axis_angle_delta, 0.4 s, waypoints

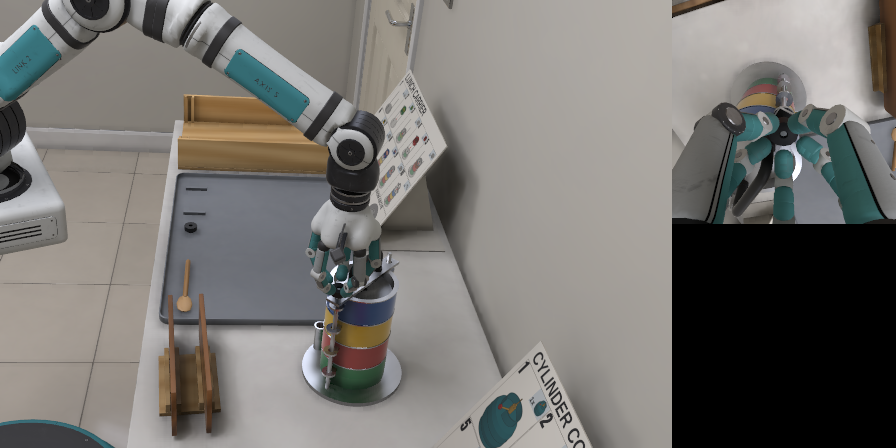R 511 -423 238, 1 1 -100, 3 100 2, 25, tips 0 -21 146, 19 -7 146, 12 16 146, -13 17 146, -20 -6 146. Base. Camera -69 -1286 997, 46 71 -53, 87 -49 9

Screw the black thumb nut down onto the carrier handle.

position: 0.1 -0.1 0.8; rotation: -0.09 0.07 0.99 8.2; gripper: 3.0; thumb: 0.0 -0.1 0.0; index: 0.3 -0.1 0.1; middle: 0.2 0.2 0.0; ring: -0.1 0.2 0.0; little: -0.2 -0.1 0.0
base: 0.0 0.0 0.0
